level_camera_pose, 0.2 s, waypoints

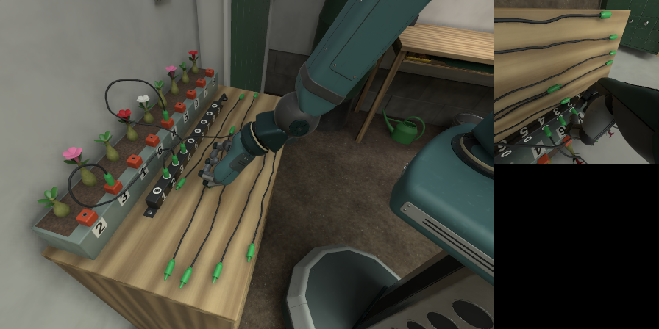R -68 402 388, -65 44 61, -35 54 -77, 7, tips 18 32 107, 18 62 108, 6 44 74. Base. Camera 1335, 4 72 69, 100 -6 0
R483600347435544561465554423007t500500500i500500500m500500500 B500500500

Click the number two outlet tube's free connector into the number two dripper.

R490601358445555563486568428006
